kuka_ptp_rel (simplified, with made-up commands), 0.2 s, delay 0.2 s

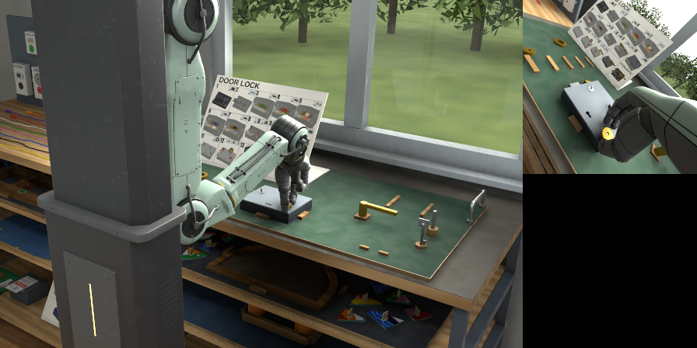R joints 12 -8 123 19 -82 -30, 488 -1 65, 0 0 -100, 93 36 0, 31, tips 19 31 149, 30 81 150, 8 81 150, -13 49 79. Torso joints 731. Base. Camera -799 -758 735, 78 51 -37, 55 -83 1

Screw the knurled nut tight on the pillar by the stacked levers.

PTP_REL {A1 1.32, A2 2.36, A3 -2.46, A4 3.81, A5 -4.64, A6 -7.35}
GRIP(29.9)
